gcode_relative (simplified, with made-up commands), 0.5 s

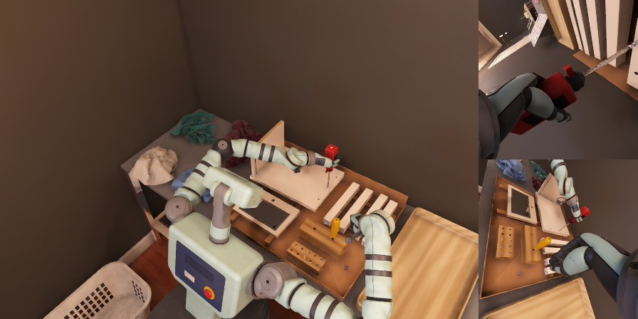R 400 -343 301, 0 0 -100, 70 71 0, 0, tips 10 34 104, 17 41 105, 4 42 105. L 739 -71 238, 95 -1 -31, 1 100 -2, 17, tips 7 -17 107, 18 -51 100, 3 -41 98. Base. Camera -337 -603 1373, 50 52 -69, 65 -75 -9

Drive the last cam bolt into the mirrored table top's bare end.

T2 G91 G1 X-0.1 Y0.1 Z-2.8 A0.0 B0.0 C0.0 S1.8
